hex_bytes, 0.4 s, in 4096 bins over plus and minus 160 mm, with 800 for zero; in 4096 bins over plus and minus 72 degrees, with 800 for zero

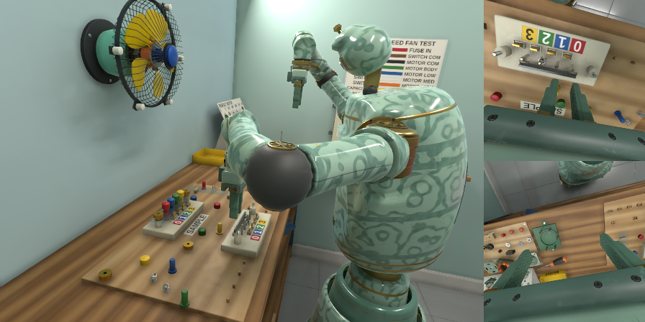R 213 104 1106, 0 100 0, -26 0 -96, 110. L 4 337 662, -1 100 1, -27 1 -96, 21. Base. Camera 426, 2 30 96, 100 -6 0

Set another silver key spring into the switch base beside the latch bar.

8008008008008008000005CDC3B7FC800800800CF5800800800
